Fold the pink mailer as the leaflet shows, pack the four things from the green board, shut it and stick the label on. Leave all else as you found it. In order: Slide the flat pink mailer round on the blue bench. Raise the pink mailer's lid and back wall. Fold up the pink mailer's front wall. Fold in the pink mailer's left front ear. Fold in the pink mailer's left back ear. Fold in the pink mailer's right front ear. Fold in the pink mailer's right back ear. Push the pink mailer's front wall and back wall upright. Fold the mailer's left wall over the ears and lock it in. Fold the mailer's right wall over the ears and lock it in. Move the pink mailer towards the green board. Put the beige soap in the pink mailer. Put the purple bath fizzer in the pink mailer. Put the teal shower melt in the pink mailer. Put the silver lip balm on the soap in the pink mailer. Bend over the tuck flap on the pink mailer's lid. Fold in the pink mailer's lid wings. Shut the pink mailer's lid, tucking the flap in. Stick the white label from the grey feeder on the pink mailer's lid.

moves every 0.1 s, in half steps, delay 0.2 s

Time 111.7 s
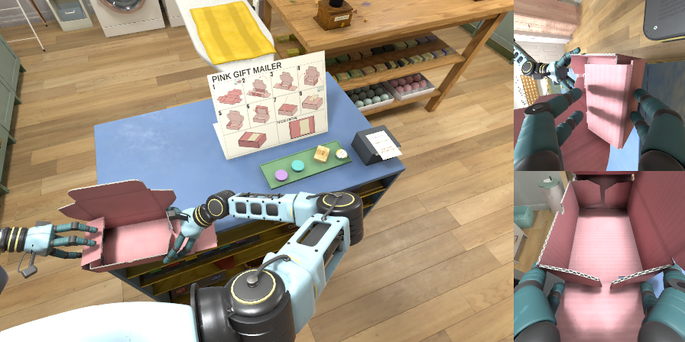C556 R440703326426565484478500598112t520425627i519587619m481569630r481440631e546635311 L390688316580557517444582489065t518552632i519471631m481471631r481551632e329642233

L515508501491500543500t500495499i500505499m500504499r500492499
L515508501490500545500t500495499i500505499m500504499r500493499e499490540
L513510502490500547500t500495499i500505499m500505499r500492499
L511510501491500549500t500495500i500506500m500506500r500491500
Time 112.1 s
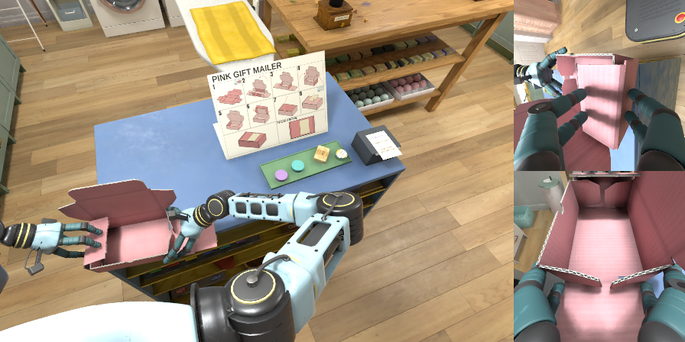C556 R440703326426565484478500598112t520425627i519587619m481569630r481440631e546635311 L392690317567573514429568485053t518546631i519477630m481476630r481545632e329640238

L507512502491500549500t500494500i500506500m500507500r500491500
L507512502492500551500t500494500i500507500m500507500r500491500
L504512501490500552500t500494499i500506499m500506499r500491499
L504514501490500554500t500494500i500507499m500507499r500490499
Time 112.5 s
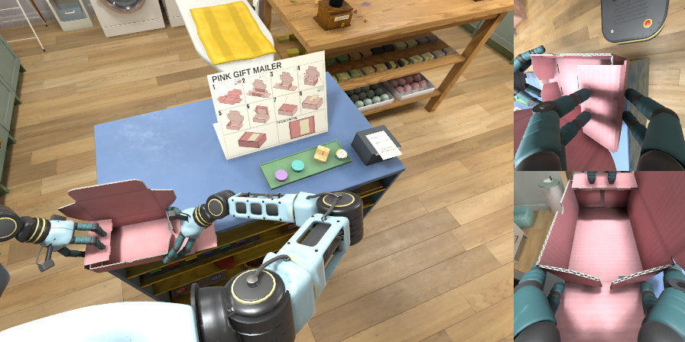C556 R440703326426565484478500598112t520425627i519587619m481569630r481440631e546635311 L393692317549587510415550482044t518541631i519481630m481481630r481541631e329640243

L504514501490500554500t500494499i500508498m500508498r500489499
L504516501490500552500t500495500
Rt500505503 L502518499490500547500r500492499
Rt500507504 L502522499493500542500t500498500r500494499
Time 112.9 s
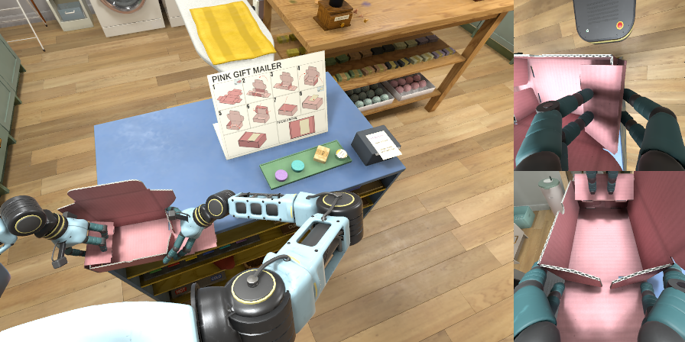C556 R440703326426565484478500598112t520425627i519587619m481569630r481440631e546635311 L393695317523597505405524480035t518536631i519484630m481484630r481535631e333642252

Rt500508504m500499500 L502530499495500531500
Rt500508503 L499534498t500499500m500504499
L497532497497500509500i500504500
Rt500504502i500494504
